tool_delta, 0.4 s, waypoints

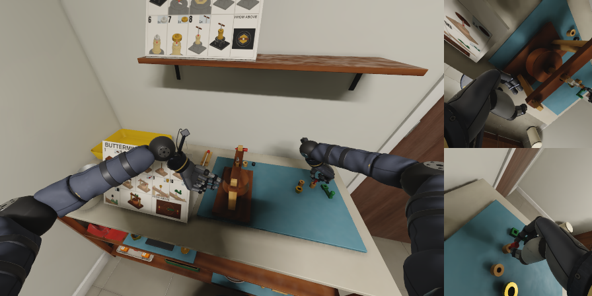R 463 577 467, 0 100 0, 99 -1 -11, 2, tips 15 35 124, 16 60 125, 6 44 72, -10 40 64, -21 39 58. L -19 431 336, 92 34 -20, 28 -92 -27, 30, tips 15 -24 124, 24 -69 125, 6 -69 125, -10 -40 66, -21 -39 59. Base. Camera 648, 0 63 78, 100 0 0

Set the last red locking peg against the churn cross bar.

R500500481500500500498t501513496i501488496m500500496r500500496l501501496 L500500500500500500501t500500500i500500500m500500501r500500500l500500500 B500500500
